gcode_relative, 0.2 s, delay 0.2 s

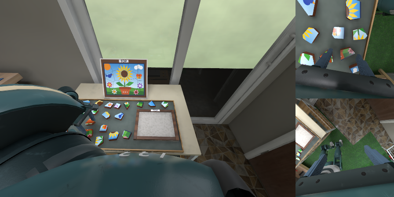R 362 -316 1281, 0 0 -100, 0 -100 0, 110. L 179 466 863, -4 -7 -100, -93 -35 6, 69. Base. Head 32 46. Camera 98 43 1370, 59 37 -72, 53 -85 0

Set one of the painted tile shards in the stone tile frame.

T2 G91 G1 X-6.5 Y2.5 Z-7.7 A0.9 B-0.6 C3.4 S68.8
